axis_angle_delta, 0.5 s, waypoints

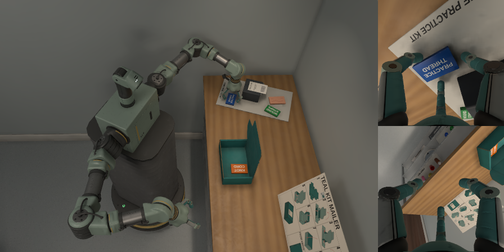R 494 -296 1062, 33 33 -88, 62 63 47, 81, tips 0 -49 146, 42 24 147, -42 24 147. L 365 581 879, 0 0 -100, -15 99 0, 83, tips 0 52 146, 42 -24 146, -42 -24 146. Base. Camera 678 -665 2356, -26 51 -82, 89 45 0

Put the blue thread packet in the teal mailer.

right position: 0.0 0.0 0.0; rotation: 0.95 -0.30 -0.04 0.1; gripper: 8.2; thumb: 0.0 -0.1 0.0; index: 0.1 0.0 0.0; middle: 0.0 0.1 -0.1
left position: 0.0 0.0 -0.6; rotation: 0.22 -0.47 0.85 0.5; gripper: 6.6; thumb: 0.0 -1.0 0.0; index: -0.7 0.4 0.0; middle: 0.7 0.4 0.0
base: 0.0 0.0 0.0
